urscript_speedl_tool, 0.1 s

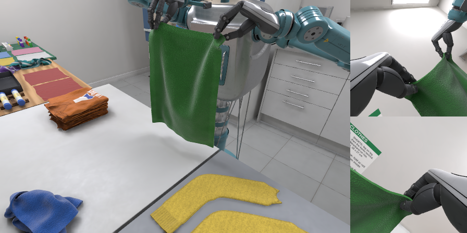R -60 99 689, -42 80 -43, -54 -60 -59, 0, tips 14 36 125, 21 50 125, 4 49 126. L 115 103 563, -82 57 1, 57 82 3, 0, tips 15 -36 125, 22 -50 126, 4 -49 126. Base. Camera 1364, 0 54 84, 100 0 0

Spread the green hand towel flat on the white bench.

speedl(in_tool([0.022, -0.043, -0.027, -0.01, 0.07, 0.10]), a=5) # right
rq_move(255) # right
set_thumb([0.000, 0.000, 0.000]) # right
set_index([0.000, 0.000, 0.000]) # right
set_middle([0.000, 0.000, 0.000]) # right
speedl(in_tool([0.029, 0.029, -0.044, 0.13, 0.20, 0.19]), a=5) # left
rq_move(255) # left
set_thumb([0.000, 0.000, 0.000]) # left
set_index([0.000, 0.000, 0.000]) # left
set_middle([0.000, 0.000, 0.000]) # left
set_base([0.000, 0.000, 0.00])
